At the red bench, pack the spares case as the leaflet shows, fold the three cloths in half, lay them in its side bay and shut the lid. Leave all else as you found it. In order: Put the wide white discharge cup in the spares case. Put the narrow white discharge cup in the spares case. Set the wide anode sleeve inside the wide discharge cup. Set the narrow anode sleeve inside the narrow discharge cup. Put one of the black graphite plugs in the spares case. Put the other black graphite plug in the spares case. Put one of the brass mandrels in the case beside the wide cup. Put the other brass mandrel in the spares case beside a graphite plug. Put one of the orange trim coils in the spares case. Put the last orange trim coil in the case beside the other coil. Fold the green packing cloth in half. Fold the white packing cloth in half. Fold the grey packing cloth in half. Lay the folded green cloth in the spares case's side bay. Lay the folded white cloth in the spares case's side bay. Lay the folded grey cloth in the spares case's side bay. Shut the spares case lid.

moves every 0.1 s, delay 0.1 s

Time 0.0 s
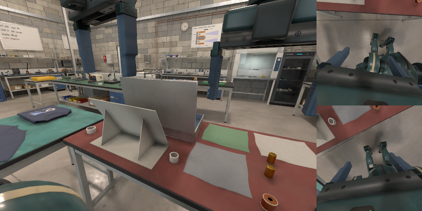C519 R538518299500600499578500438110e562482231 L479505307500600501578501438110e417487284 E538518

hold
E491503
E467510
E434520
E400530
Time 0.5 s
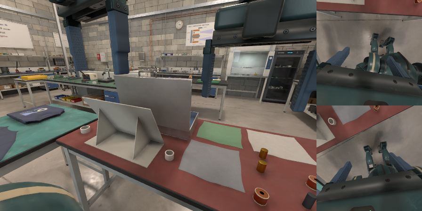C521 R530517303500600499585500447110e562481237 L471505305499600501584501446110e412486275 E532520

E375538
E365541
E369540
E390534
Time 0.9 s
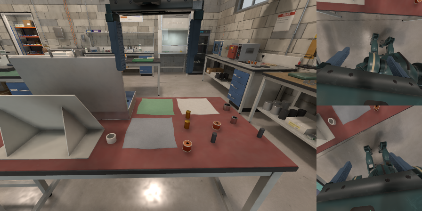C530 R488513308500600500600500497110e548477267 L436501279499600500600501497110e400482224 E501530

E423524
hold
hold
hold
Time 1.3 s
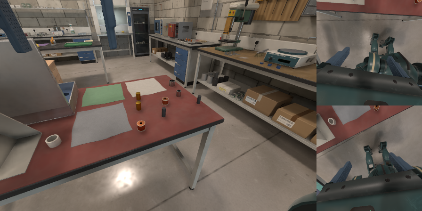C535 R468511302500600500597500523110e536476279 L425499261499600500597501523110e405481198 E486534

hold
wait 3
E492499
E469496
E436492
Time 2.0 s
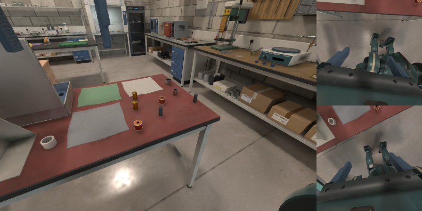C535 R465511301500600500596500527110e534476280 L424499258499600500596501527110e406481194 E484534

E403488
E379486
E369484
E376485
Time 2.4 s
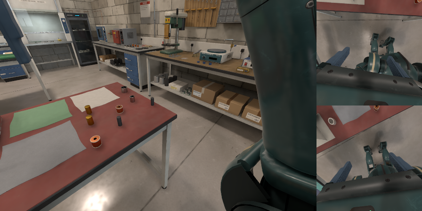C532 R437513277501600500575500566110e508477289 L419500221499600500575501566110e430482156 E458531

E399488
E434492
hold
hold
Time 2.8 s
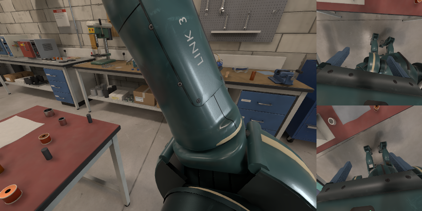C529 R424514252501600500547500588110e487478288 L426501193499600499548501588110e460483136 E438529

hold
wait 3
E501500
E512501
E537504
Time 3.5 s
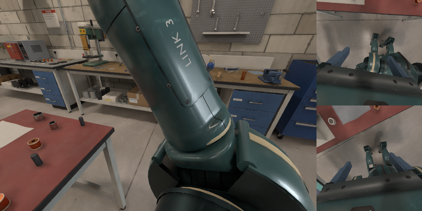C529 R423514251501600500546500589110e486478288 L427501192499600499546501589110e461483135 E437529

E571507
E604510
E630512
E644513
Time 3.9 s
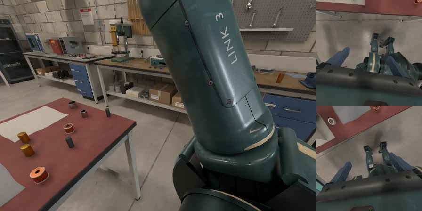C531 R434513273501600500570500571110e505477289 L419501215499600500571501571110e435482151 E454530

E646513
E633512
E610510
E575507
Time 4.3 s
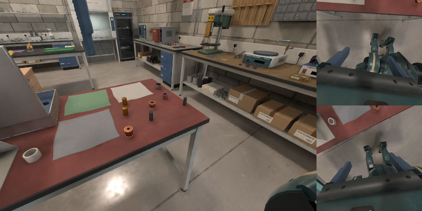C534 R471512304500600500598500519110e539476277 L426500264499600500598501518110e403481202 E489533

hold
hold
hold
hold
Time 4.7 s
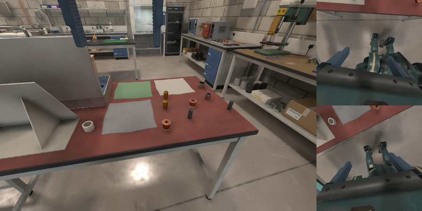C535 R486511308500600500600500499110e547476269 L435499278499600500600501499110e400481222 E500534

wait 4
B500499500
B500497500
B501495501
B501494501
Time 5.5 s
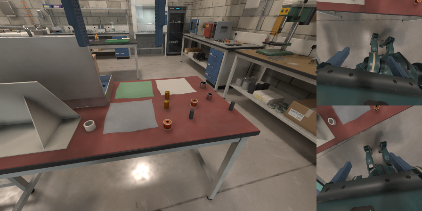C535 R486511308500600500600500499110e548476269 L435499278499600500600501499110e401481222 E500534

B501493501
B501492500
B501490501
B501488501
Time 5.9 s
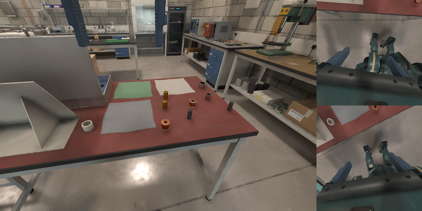C535 R486511308500600500600500499110e548476269 L435499278499600500600501499110e401481222 E500534

B501487501
B501486501
B502484502
B502482502
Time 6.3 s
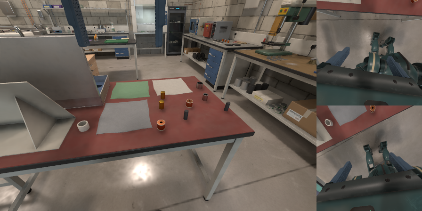C535 R486511308500600500600500499110e548476269 L435499278499600500600501499110e401481222 E500534

B502481502
B502480502
B502479502
B503478502
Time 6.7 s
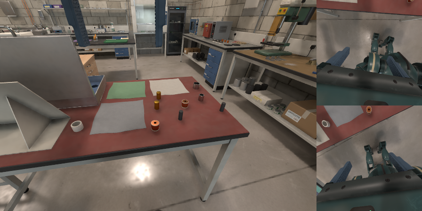C535 R486511308500600500600500499110e549476269 L435499278499600500600501499110e401481222 E500534

B503477502
B503475503
B503474503
B503473503
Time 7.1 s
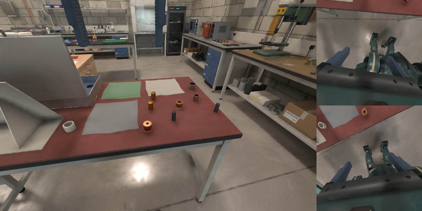C535 R486511308500600500600500499110e549476269 L435499278499600500600501499110e402481222 E500534

B503472503
B503470503
B503469503
B503469503
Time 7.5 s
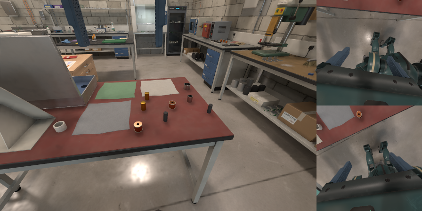C535 R486511308500600500600500499110e548476269 L435499278499600500600501499110e400481222 E500534

B504468503
B504466503
B504465503
B504465503
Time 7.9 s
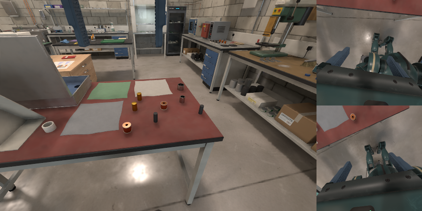C535 R486511308500600500600500499110e549476269 L435499278499600500600501499110e402481222 E500534

B504464504
B504464504
B504463504
B504462504
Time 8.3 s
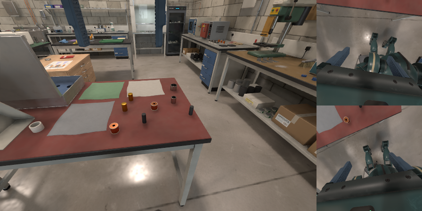C535 R486511308500600500600500499110e549476269 L435499278499600500600501499110e402481222 E500534

B504461504
B504460504
B505460504
B505460504
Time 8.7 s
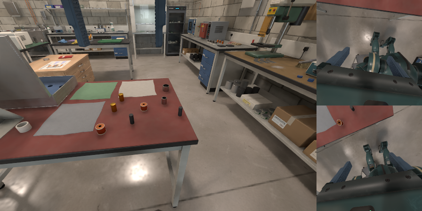C535 R486511308500600500600500499110e549476269 L435499278499600500600501499110e402481222 E500534

B505459504
B504459504
B504458504
B505458504
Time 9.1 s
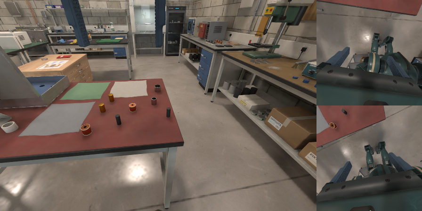C535 R486511308500600500600500499110e550476269 L435499278499600500600501499110e402481222 E500534

B505458504
B505457504
B504457504
B505458504
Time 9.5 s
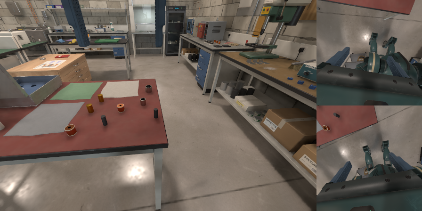C535 R486511308500600500600500499110e550476269 L435499278499600500600501499110e402481222 E500534

B505458504
B505458504
B504457505
B505457505
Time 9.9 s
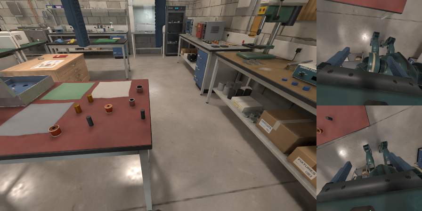C535 R486511308500600500600500499110e550476269 L435499278499600500600501499110e402481222 E500534

B505457504
B505458504
B504459504
B504459504
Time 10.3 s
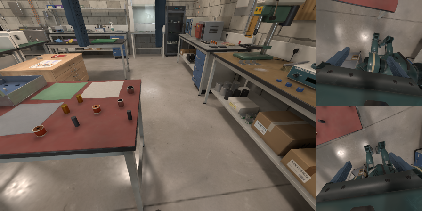C535 R486511308500600500600500499110e550476269 L435499278499600500600501499110e402481222 E500534

B504459504
B505459504
B505460504
B505461504
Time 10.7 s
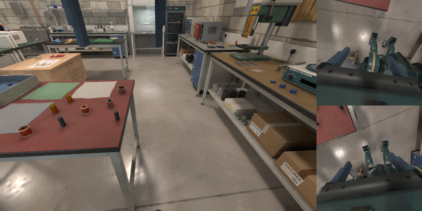C535 R486511308500600500600500499110e549476269 L435499278499600500600501499110e402481222 E500534

B504461504
B504461504
B504463504
B504463504
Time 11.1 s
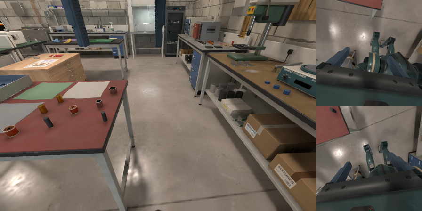C535 R486511308500600500600500499110e549476269 L435499278499600500600501499110e402481222 E500534

B504464503
B504465503
B504465503
B504466504
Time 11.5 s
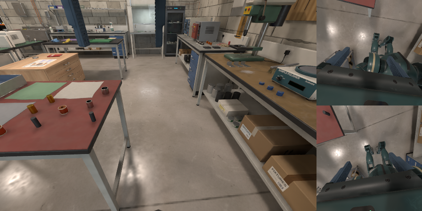C535 R486511308500600500600500499110e549476269 L435499278499600500600501499110e402481222 E500534

B504468503
B503469503
B503469503
B503470503
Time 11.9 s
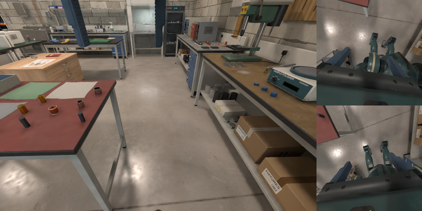C535 R486511308500600500600500499110e549476269 L435499278499600500600501499110e402481222 E500534

B503472503
B503473503
B503474503
B503475502
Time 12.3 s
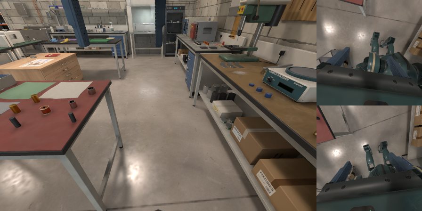C535 R486511308500600500600500499110e549476269 L435499278499600500600501499110e402481222 E500534

B503476502
B503478502
B502479502
B502480502
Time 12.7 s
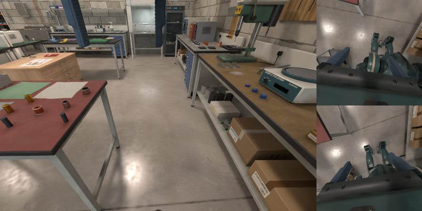C535 R486511308500600500600500499110e548476269 L435499278499600500600501499110e401481222 E500534

B502481502
B502483502
B502484502
B501485502
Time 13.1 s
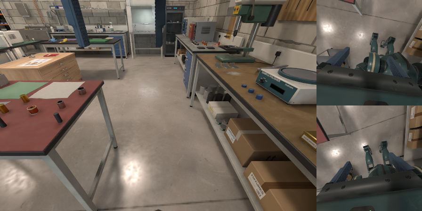C535 R486511308500600500600500499110e548476269 L435499278499600500600501499110e401481222 E500534

B501487501
B501489501
B501490501
B501491501
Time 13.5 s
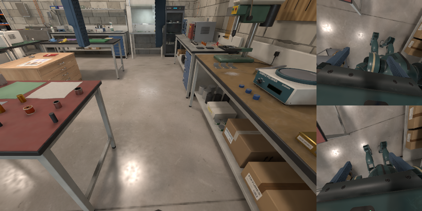C535 R486511308500600500600500499110e548476269 L435499278499600500600501499110e401481222 E500534

B501492500
B501494500
B501496501
B500497501
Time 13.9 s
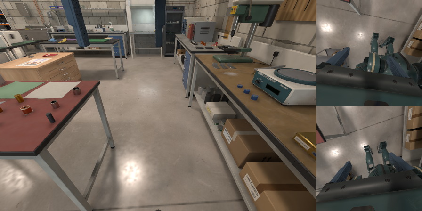C535 R486511308500600500600500499110e547476269 L435499278499600500600501499110e400481222 E500534

hold
hold
hold
hold
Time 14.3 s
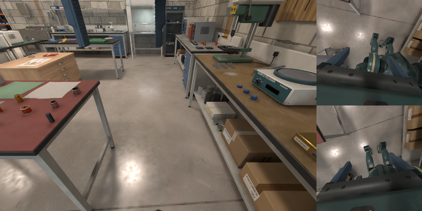C535 R486511308500600500600500499110e547476269 L435499278499600500600501499110e400481222 E500534

hold
hold
B501500500
B505500500
B510500500
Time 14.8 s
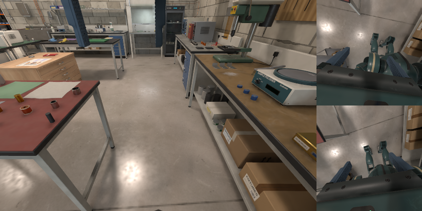C535 R486511308500600500600500499110e547476269 L435499278499600500600501499110e400481223 E500534

B514500500
B519500500
B523500500
B528500500
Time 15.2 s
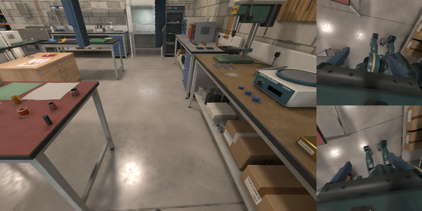C535 R486511308500600500600500499110e547476269 L435499278499600500600501499110e400481222 E500534

B532500500
B536500500
B539500500
B544500500
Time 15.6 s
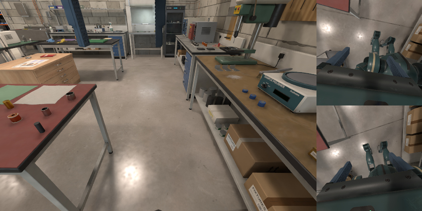C535 R486511308500600500600500499110e547476271 L435499278499600500600501499110e400481224 E500534

B548500500
B551500500
B554500501
B558500501
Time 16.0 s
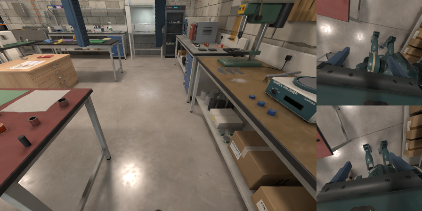C535 R486511308500600499600500499110e547476268 L435499278499600500600501499110e400481222 E500534

B560500500
B563500500
B566500500
B569500500
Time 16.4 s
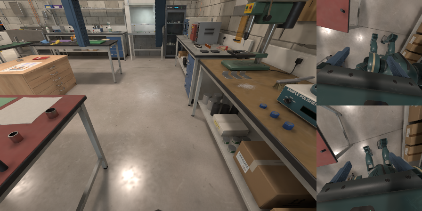C535 R486511308500600500600500499110e547476273 L435499278499600501600501499110e400481226 E500534

B570500500
B572500500
B573500500
B575500500
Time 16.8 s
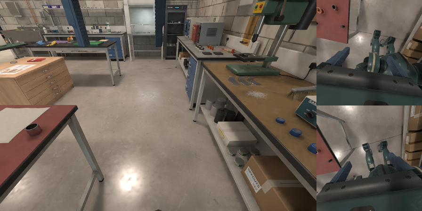C535 R486511308500600500600500499110e547476272 L435499278499600500600501499110e400481226 E500534

B577500501
B576500501
B578500500
B578500500
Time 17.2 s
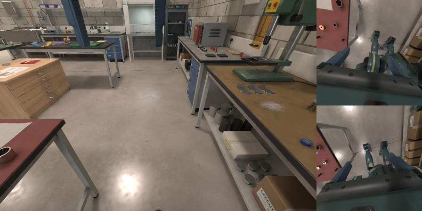C535 R486511308500600500600500499110e547476269 L435499278499600500600501499110e400481222 E500534

B578500500
B577500500
B576500500
B575500500
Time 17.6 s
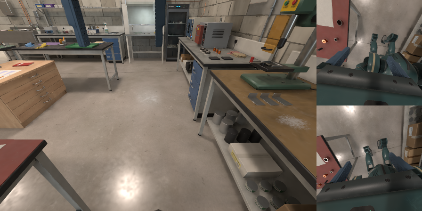C535 R486511308500600500600500499110e547476273 L435499278499600500600501499110e400481226 E500534

B575500500
B574500500
B572500501
B571500501
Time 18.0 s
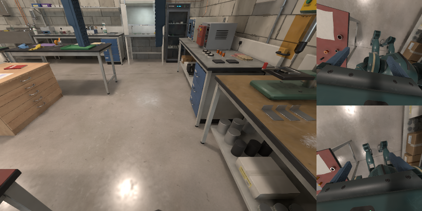C535 R486511308500600499600500499110e547476272 L435499278499600500600501499110e400481226 E500534

B568500500
B566500500
B563500500
B561500500
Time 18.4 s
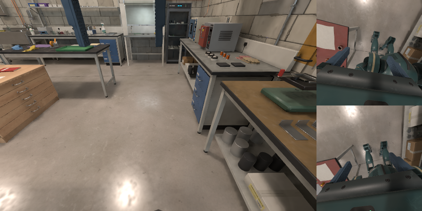C535 R486511308500600500600500499110e547476272 L435499278499600500600501499110e400481225 E500534

B558500500
B554500500
B550500500
B546500500
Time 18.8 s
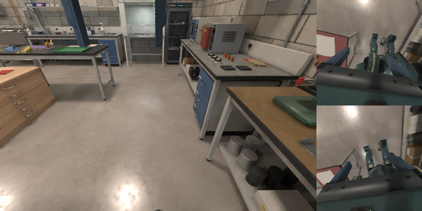C535 R486511308500600499600500499110e547476271 L435499278499600500600501499110e400481225 E500534

B543501500
B539501500
B535500500
B531499500
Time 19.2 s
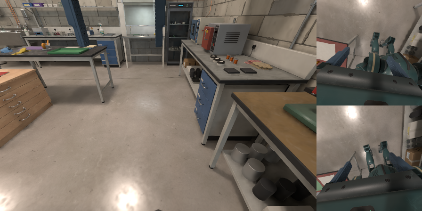C535 R486511308500600499600500499110e548476270 L435499278499600500600501499110e400481224 E500534

B527500500
B522500500
B518500500
B513500501
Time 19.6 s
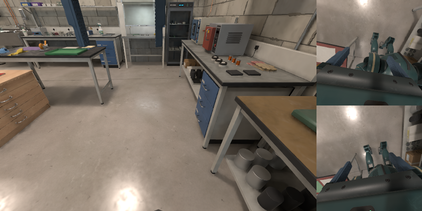C535 R486511308500600499600500499110e548476269 L435499278499600500600501499110e400481223 E500534

B509500500
hold
B503500502
B506500508
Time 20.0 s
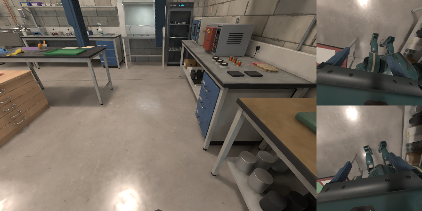C535 R486511308500600499600500499110e547476268 L435499278499600500600501499110e400481222 E500534

B512500515
B519501522
B525501528
B531501535
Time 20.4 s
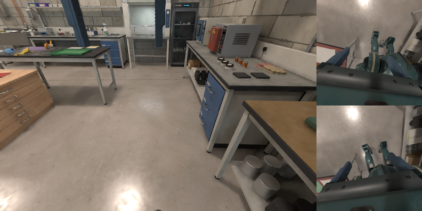C535 R486511308500600500600500499110e547476269 L435499278499600500600501499110e400481222 E500534

B536501542
B540502548
B545502553
B550502558
